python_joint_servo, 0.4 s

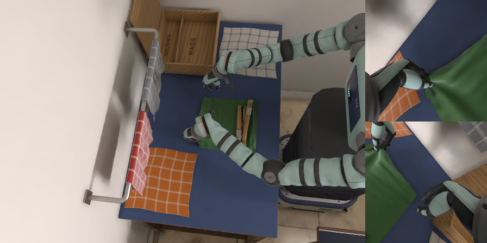R joints 49 18 -19 88 60 -120 72, 572 -133 91, -21 0 -98, 98 0 -21, 15, tips 13 26 104, 18 53 105, 3 53 106. L joints 65 15 -38 53 57 -89 64, 630 74 25, -25 0 -97, -97 0 25, 0, tips 13 -36 105, 19 -45 106, 3 -42 105. Torso joints 235. Base. Camera 506 538 1364, 13 -37 -92, -99 -12 -9
right.servo_j([0.857, 0.309, -0.323, 1.536, 1.050, -2.098, 1.248])
right.gripper.move(0.015)
right.move_thumb(0.013, 0.026, 0.104)
right.move_index(0.018, 0.053, 0.105)
right.move_middle(0.003, 0.053, 0.106)
left.servo_j([1.129, 0.260, -0.661, 0.931, 1.004, -1.550, 1.110])
left.gripper.move(0.000)
left.move_thumb(0.013, -0.036, 0.105)
left.move_index(0.019, -0.045, 0.106)
left.move_middle(0.003, -0.042, 0.105)
torso.move(0.235)
base.move(0.000, 0.000, 0.000)

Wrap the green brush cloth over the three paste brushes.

right.move_thumb(0.013, 0.025, 0.104)
right.move_index(0.018, 0.054, 0.106)
left.servo_j([1.104, 0.277, -0.674, 0.972, 0.961, -1.511, 1.118])
left.gripper.move(0.014)
left.move_thumb(0.013, -0.026, 0.105)
left.move_index(0.018, -0.053, 0.105)
left.move_middle(0.003, -0.052, 0.105)
